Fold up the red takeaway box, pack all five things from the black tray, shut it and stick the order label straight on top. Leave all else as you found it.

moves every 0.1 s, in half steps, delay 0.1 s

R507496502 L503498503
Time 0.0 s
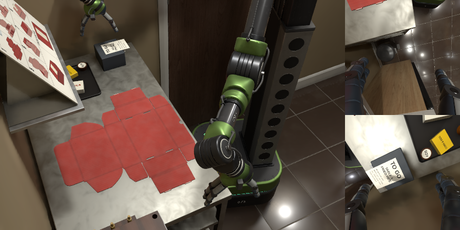C547 R422742605500600500401500488126t500425646i512574647m488574647e484656622 L546742400500600500599500512126t500575645i512426647m488426647e560689479

B497503503
B489509511
R509496502 B479518522
L509500495 B469526533
B460533542
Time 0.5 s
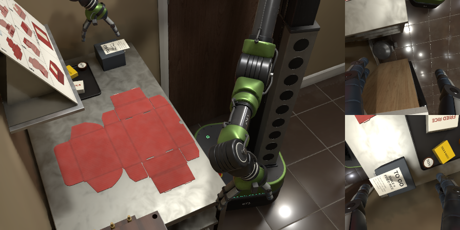C547 R426743594501600500401501484126t500425646i512574647m488574647e487656616 L560742395501600500599499516126t500575645i512426647m488426647e568689475

B453537548
B450540551
B450540551
B452538549
B457533545
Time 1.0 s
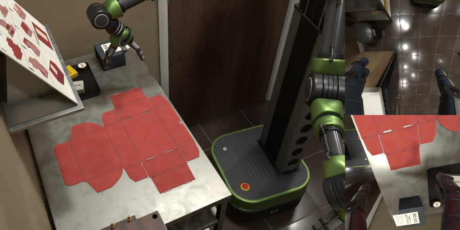C547 R458742548500600501406500467126t500425646i512574647m488574647e511655582 L624743375500600500594500533126t500575645i512426647m488426647e614689457

B465528537
B474521528
B485513517
hold
hold
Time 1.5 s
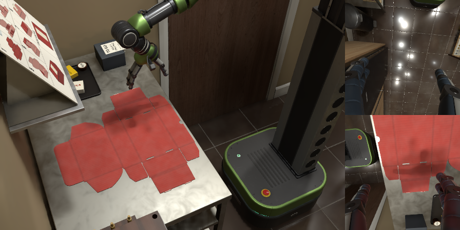C547 R480741526500600500410500457126t500425646i512574647m488574647e530655562 L663743370499600500590500543126t500575645i512426647m488426647e648689450

hold
hold
hold
hold
hold
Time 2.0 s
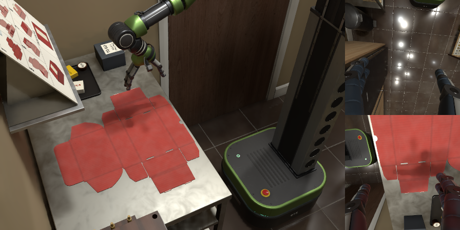C547 R477742526500600500410500457126t500425646i512574647m488574647e530655562 L661742371500600500590500543126t500575645i512426647m488426647e648689450

hold
hold
hold
hold
hold
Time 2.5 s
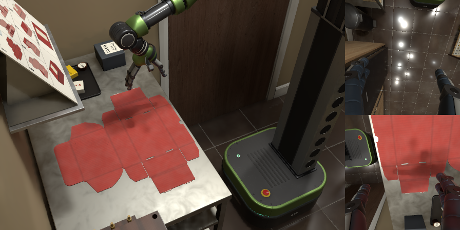C547 R478742526500600500410500457126t500425646i512574647m488574647e531655562 L661742371500600500590500543126t500575645i512426647m488426647e648689450

R499494502497508503500t500506500i500494500m500494500 L461498488489496507500t500493500i500507500m500507500
R490494501491516507500t500512500i500488500m500488500 L418496473481492514500t500488500i500512500m500512500
R481494499488522509500t500511500i500489500m500489500 L382494462472490520500t500488500i500511500m500511500
R477496500488524509500t500511499i500490499m500490499 L373492460470490521500t500489500i500511500m500511500
R477492500488526509500t500511499i500489499m500489499 L372492463471488522500t500489500i500511500m500511500
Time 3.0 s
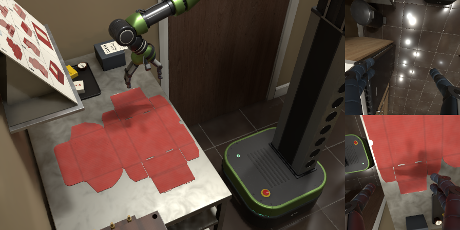C547 R475742525496600496406495466108t500437646i512562647m488562647e532660564 L647742365493599489588512546108t500563646i512438647m488438647e645689450

R480490501488526508500t500511500i500489500m500489500 L373492467473488522500t500489500i500511500m500511500
R482490501488524508500t500512500i500488500m500488500 L374490470476486525500t500489500i500511500m500511500
R479488500488524508500t500504500i500497500m500497500 L374488479478486527500t500500499i500500499m500500499
R477490500488524508500t500512500i500491500m500491500 L372484487481484528500t500494500i500505500m500505500
R477488500488526508500t500501500i500499500m500499500 L370480494483484529500t500497500i500503500m500503500
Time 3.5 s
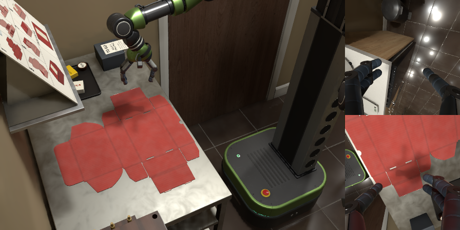C547 R470740524489599489402487485080t500451645i512548647m488548647e533666569 L618740357478593469579535550084t500551646i512450647m488450647e637688450

R475488501488526508500t500510500i500492500m500492500 L369478499485482529500t500495500i500505500m500505500
R475488501487526506500t500499500i500499500m500499500 L369478501486482531500t500495500i500504500m500504500
R475486501487524506500 L369476507490480530500t500486499i500511500m500511500
R475486501487524506500 L371476515492480531500t500497500i500503500m500503500
R478484502486524504500 L371474523496480532500t500503500i500499500m500499500
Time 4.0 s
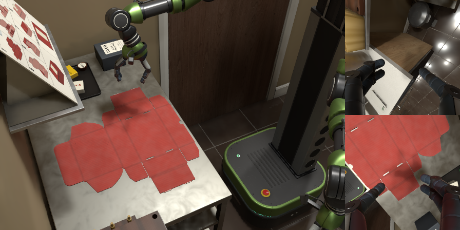C547 R464738523482597483402482505070t500456646i512543647m488543647e534669572 L589736357465582456561556556063t500539645i512459647m488459647e630688452

R476484502485526504500 L374472531501480533500
R478484504485524504500 L373472535503480532500
R478482504486524504500 L374470539505478532500
R478480504486524502500 L377472544508478531500
R479480506485526500500 L382472553512478530500
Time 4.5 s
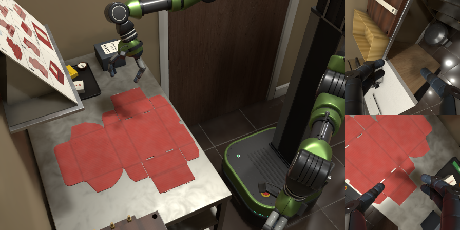C547 R458734523475594477405481525071t500455646i512544647m488544647e534671576 L560730363454573449536567565071t500545646i512457647m488457647e622687455

R479480506484524500500 L384472561516480529500
R481478507484524500500 L388472568518480528500
R481476507484524500500 L390472574521480530500
R483474507485524500500 L393472577522480529500
R483474507485524500500 L396472582526480526500
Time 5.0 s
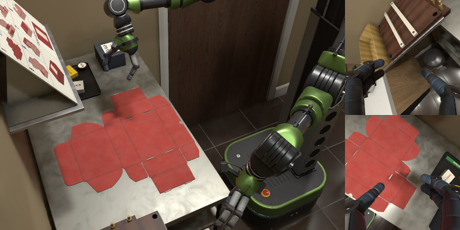C547 R453730523470591471412485544071t500455646i512544647m488544647e535674579 L535725376447569451511563577071t500545646i512457647m488457647e615687458

R486474508483524498500 L400472588529480523500
R486472510483524498500 L406474594532482520500
R486470510483522498500 L411476599534484520500
R488470509482522497500 L416476602536486517500
R490470509482522497500 L418476603536486517500
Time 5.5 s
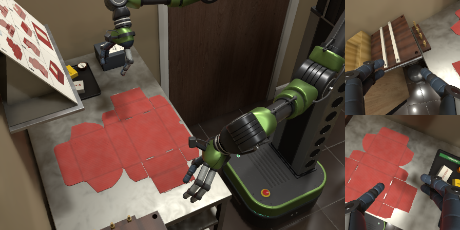C547 R449724525466588466421493561071t500455646i512544647m488544647e536677583 L513720396443571459489543589071t500545646i512457647m488457647e608686463

R490466509482522495500 L423474606537486515500
R492466510482520495500 L429474611541488512500
R495466512480520495500 L436472615542490509500
R497464511480520495500 L443472617543492507500
R495462512480520495500 L447472618543492505500
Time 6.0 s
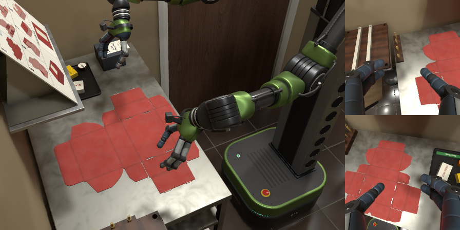C547 R447717526464584460432505573072t500455646i512544647m488544647e537679587 L496714420440576475477514596071t500545646i512457647m488457647e602686469

R497460511479520493500 L450472620542494503500
R499462513479520493500 L448472620544494502500
R499464511482518495500 L453474615542494503500
R500474508486512495500 L468482579530496502500
L486490541
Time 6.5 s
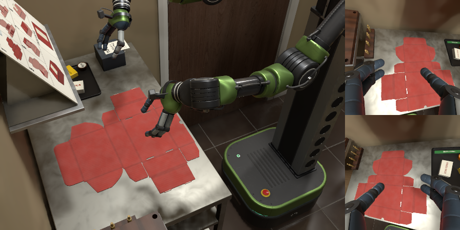C547 R446709529461580454444519580072t500455646i512544647m488544647e540683590 L485709446439580496472483594071t500545646i512457647m488456647e597685474

hold
hold
hold
R502498501
hold
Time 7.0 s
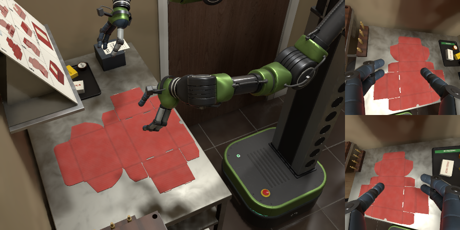C547 R446708529461579453445521581072t500455646i512544647m488544647e540683591 L483708449439579499472479594071t500545646i512457647m488456647e596685476

R503498503 L504498501
R505496503
hold
L504498501
hold
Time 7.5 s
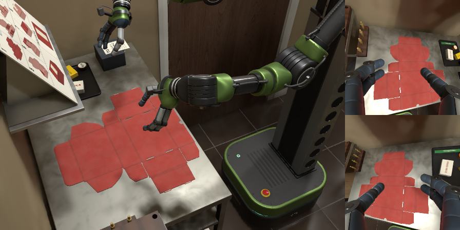C547 R446708529461579453445521581072t500455646i512544647m488544647e540684591 L484708449439579499472479594071t500545646i512457647m488456647e596685476

hold
hold
R502500501 L502500501
R502508501e496506499 L502506501e495506497
R502520501e496518499 L502518501e495518497
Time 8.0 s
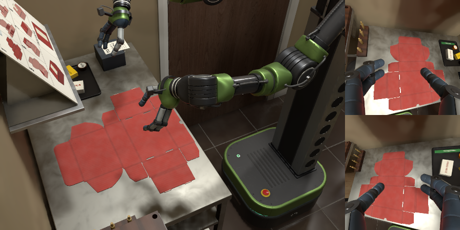C547 R446708529461579453445521581072t500455646i512544647m488544647e540684591 L484709449439579499472479594071t500545646i512457647m488456647e597685476

R502532501e495532497 L502532501e495532497
R502544499e495542497 L502544499e495542497
R502554499e498548499 L502556499e498548499
R502562499e498550499 L502562499e498550499
R502560501e498550499 L502560501e498550499
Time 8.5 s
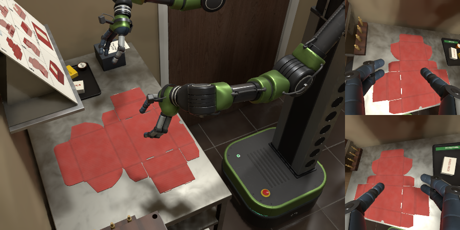C547 R446717529461579453445521581072t500455646i512544647m488544647e540691591 L484718449439579499472479594071t500545646i512457647m488456647e597693476

R502556501e498550499 L504556501e498550499
R502552501e498550499 L504552501e498550499
R502550501e498550499 L502550501e495548497
R502550501e498550499 L502550501e495548497
R502552501e498550499 L502552501e495548497
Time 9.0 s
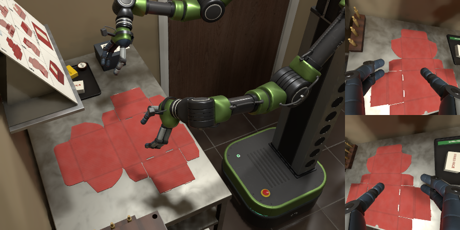C547 R446730529461579453445521581072t500455646i512544647m488544647e541703591 L484730449439579499472479594071t500545646i512457647m488456647e597705476

R502550501e498548499 L502550501e495548497
R502550501e498548499 L502550501e495548497
R502548499e497548497 L502548501e495548497
R502548499e497548497 L502548501e495548497
R502550499e497548497 L502550499e497548497
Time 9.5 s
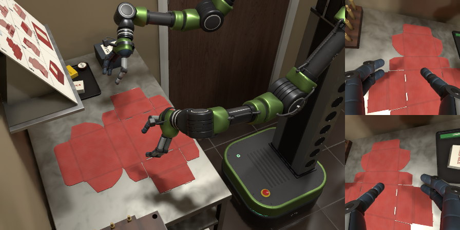C547 R446742529461579453445521581072t500455646i512544647m488544647e541714591 L484742449439579499472479594071t500545646i512457647m488456647e597716476

R502550501e498548499 L502550499e495548497
R502550501e498550499 L502550499e497548497
R502550501e498550499 L502550501e498550499
R504550501e498550499 L502550501e498550499
R502548501e498548499 L502548501e498548499
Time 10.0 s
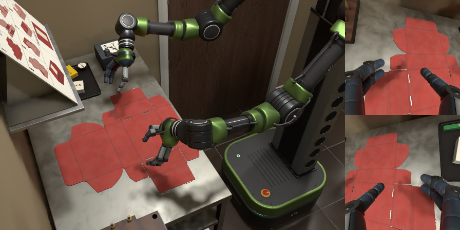C547 R446753529461579453445521581072t500455646i512544647m488544647e541726591 L484753449439579499472479594071t500545646i512457647m488456647e597728476

R502540499e495546497 L502540501e495546497
R502528499e495538497 L502528501e495538497
R502514499 L502516501
hold
hold
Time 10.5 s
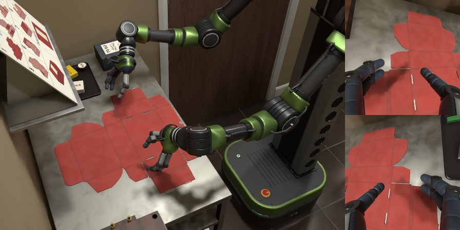C547 R446760529461579453445521581072t500455646i512544647m488544647e540736591 L484761449439579499472479594071t500545646i512457647m488456647e596738476

hold
hold
L502498499
R502500501 L502500499
R497518497 L496516495
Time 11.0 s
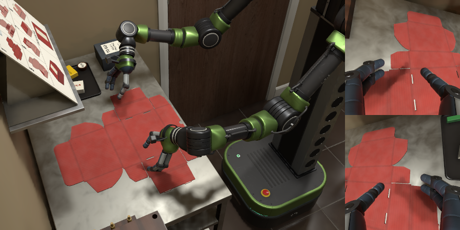C547 R446760529461579453445521581072t500455646i512544647m488544647e540736591 L484761449439579499472479594071t500545646i512457647m488456647e596738476

R491542490 L491542490
R485564483 L485562483
R483574482 L483574482
R486568485 L486568485
R493556491501502502500 L493556491
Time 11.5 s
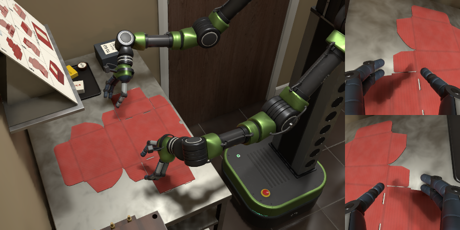C547 R443772526462579453445522580072t500455646i512544647m488544647e539734590 L481772446439579499472479594071t500545646i512457647m488456647e595736474

R511540503 L511538503
R529526515 L531522516
R546512525 L549510526
R558508530 L559508534502500499500
R565508532 L563506534
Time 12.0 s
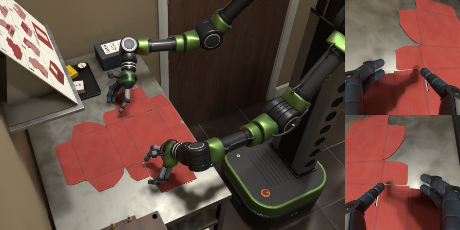C547 R447778528460579453445520581071t500455646i512544647m488542646e542737591 L485778448439579499472480594071t500545646i512457647m488457646e598738476

R565508534m500502501 L563506534m500498500
R567508533m500503501 L563506534
R568508535 L564506536
R565508534 L564506536
R563508533m500504500 L563506534m500498501
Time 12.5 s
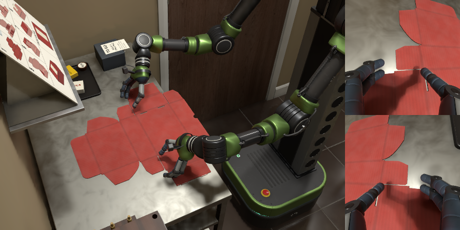C547 R460778535459579453445520581071t500455646i512544647m488542647e555747595 L498778455439579499472479594071t500545646i512457647m488457646e610748483

R553508527 L553506527m500497501
R543508521 L541506522
R524492512m500504501 L522492513
R509472504m500505501 L508474508
R486456494492504492500 L506462521497496503500
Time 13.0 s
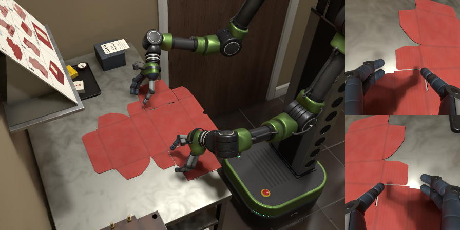C547 R469777540460579453445520581072t500455646i512544647m488544647e564753598 L507777460439579499472479594071t500545646i512457647m488456647e619753488

R469452486483510484500m500501500 L511458549489490507500m500499500
R460464482477514477500m500498500 L525474582482484509500m500501500
R455476481472518474500 L531488606476480511500
R453486480472518473500 L536500617473480514500
R451490478470520473500 L537504619471480514500
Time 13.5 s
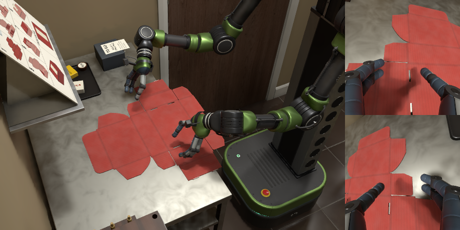C547 R462770536467577446456538581072t500455646i512544647m488545647e557749598 L511772473436575484464488592072t500545646i512456647m488455647e627757496

R450490476472520473500m500499499 L538506616471478514500
R450492476472520473500 L538506614473478514500
R452492476472520473500 L538506616473480516500
R452492478470520473500 L536504617471480516500
R454492477470520475500 L536504617471480514500
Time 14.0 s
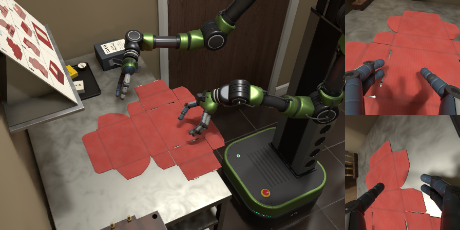C547 R450768531474570434479563575072t500455646i512544647m488544646e547742597 L518773498434562459449503586072t500545646i512456647m488455647e646761507

R454490477470520475500 L536504615471480514500
R464492483478514481500 L528504588478486512500
R481496491489508489500 L516500550
hold
hold
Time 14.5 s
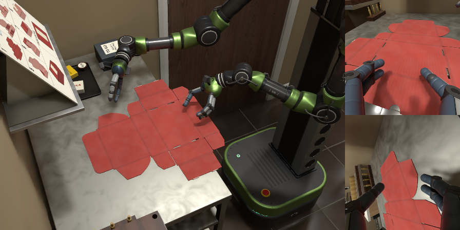C547 R442767527477562425497576565072t500455646i512544647m488544646e540736595 L524773517435549442439512579072t500545646i512456647m488455647e651761507

hold
hold
hold
R503498497 L501500498
hold
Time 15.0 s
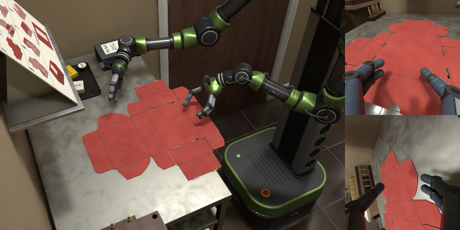C547 R442767527477562425497576565072t500455646i512544647m488544646e540736595 L524773517434549442440512579072t500545646i512456647m488455647e651761507

R503496495
R503496497
hold
hold
R504506499 L503520497
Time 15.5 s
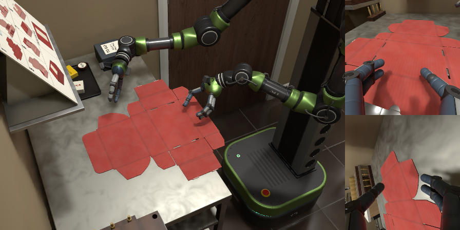C547 R443767526477562426497576565072t500455646i512544647m488544646e540736595 L524773517434549442440512579072t500545646i512456647m488455647e651761507

R504512499 L503538497
R503518497 L503546497
R503518497 L504538499
R503520497 L504528499
R504520493 L504520499
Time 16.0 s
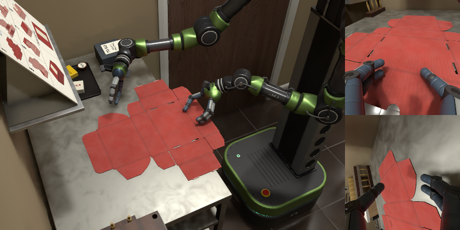C547 R443770526477562425497576565072t500455646i512544647m488544646e539736595 L524780516434548442439512579072t500545645i512456647m488455647e652761507

R506514467
R508508440 L502512499
R515504425 L502506499t500501500
R521502426
R525500433
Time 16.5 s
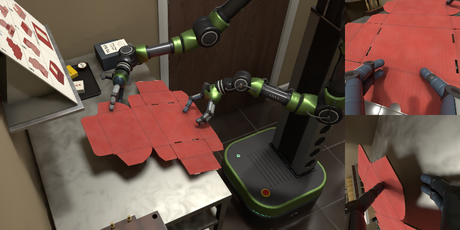C547 R444773516477562425497576565072t500455646i512544647m488544646e539734591 L524782516434548443439511579071t500544645i512456647m488455647e653761506

R527498439 L501502498
R520498459 L499486496t500502500
L490470492498498499500
R505498495 L454470477496496501500
L424484465495496504500
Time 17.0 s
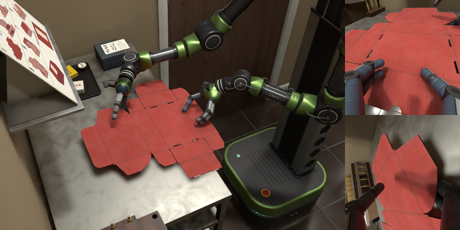C547 R448773506477563426497576565072t500455646i512544647m488544646e541735586 L522779515434548442439512579073t500546645i512456647m488455647e652761507

L422506463495496504500t500499500
L443518474
L473524487
L492522494
L501520496
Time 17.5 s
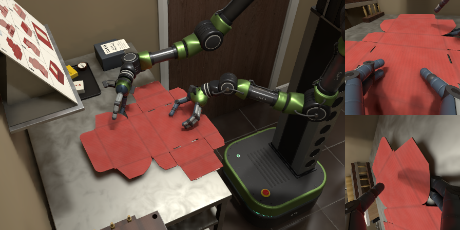C547 R448773506477562425497576565072t500455646i512544647m488545646e541735586 L509780510434545440437512577071t500544645i512456647m488455647e641760510

L503518497t500502501
Rm500499501
Rm500498501 L503518497499498496500t500503501m500501500
Ri500499500
Lt500504501m500502499
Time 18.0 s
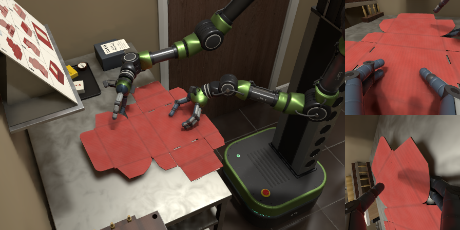C547 R448773506477562425497576565073t500455646i512544647m488545647e541735586 L509781510433544440438511577070t500543645i512456647m488455647e641760509

hold
R501496498499500502500m500497500 Lt500505500
R506484492493494512500 Lm500502500
R511470487487486522500m500497499 Lt500505500
R515458486481480530500 Lt500505500m500502500
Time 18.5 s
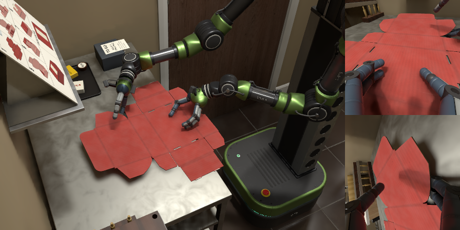C547 R449772506476560423493578563073t500455646i512544647m488546647e541735586 L509781510433544440437510577070t500544645i512456647m488455646e641761509

R518452489480478532500m500496500 Lt500506500
R527446499480476534500m500495500 Lm500503500
R536440509484474533500i500497500m500494500 L508518500
R544440515489470534500i500496500m500493500 Lt500507501m500501501
R547444520493468533500m500492500
